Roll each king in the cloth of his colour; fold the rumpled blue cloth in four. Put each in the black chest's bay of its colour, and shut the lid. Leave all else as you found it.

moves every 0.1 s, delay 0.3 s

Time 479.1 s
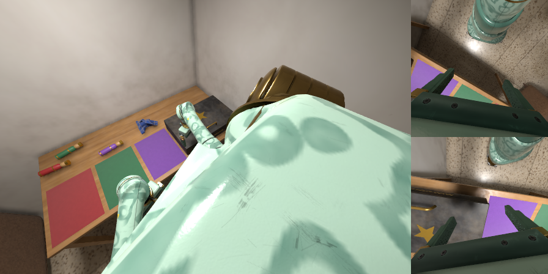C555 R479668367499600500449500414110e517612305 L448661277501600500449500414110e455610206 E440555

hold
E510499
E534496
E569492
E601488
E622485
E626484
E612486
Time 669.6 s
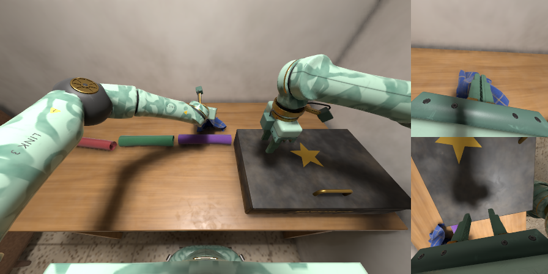C550 R550588318501600500500500400040e615539287 L505608387522557579596500474002e441541310 E500550

L498468495
L498468495
L498467494
L497464494502502500500
L497461493504505499500
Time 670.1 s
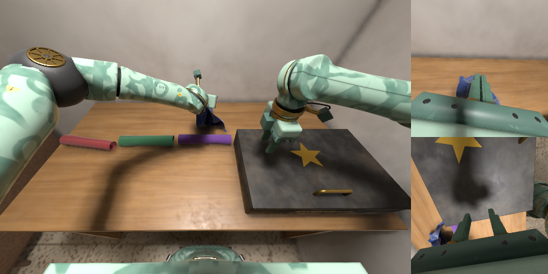C550 R550588318501600500500500400040e615539287 L504592385522557579596500473002e437529309 E500550

L496457491505506498500
L495455489506506498500
L494456488506506498500
L493460487505506498500
L492466487505506498500
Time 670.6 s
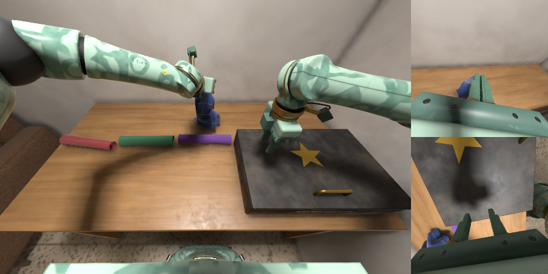C550 R550588317501600500500500400040e615539287 L502571381528552581594500467002e429517306 E500550

L493473485505505498500
L494481483503503499500
L494486482
L494489480
L494489477
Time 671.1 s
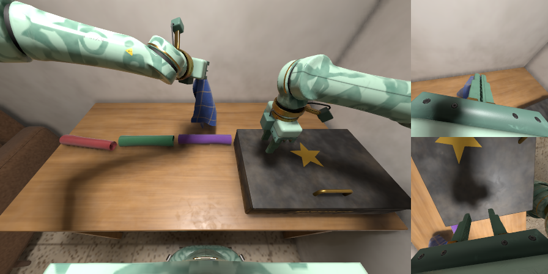C550 R550588317501600500500500400040e616539287 L498553374538543582591500458002e417508300 E500550

L495491473
L496492471e490489489
L496493469e491489489
L496495468e492489489
L497496466
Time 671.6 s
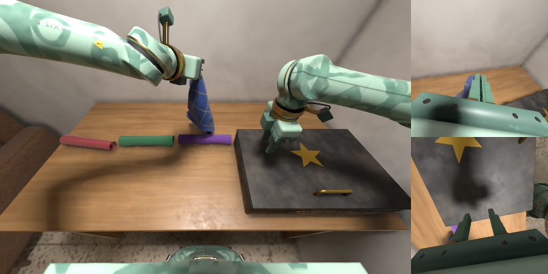C550 R550588317501600500500500400040e616539287 L495547362538542582591500458002e410503295 E500550

L497497467
L499499479
L500500492
hold
hold
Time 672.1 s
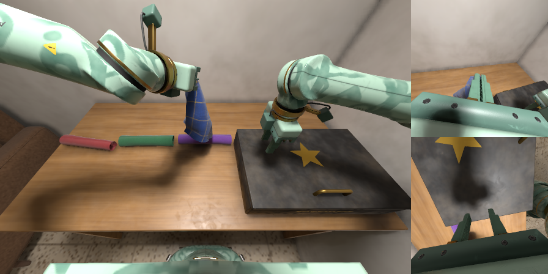C550 R550588318501600500500500400040e615539287 L493545345538542582591500457002e406498290 E500550

hold
hold
hold
hold
hold
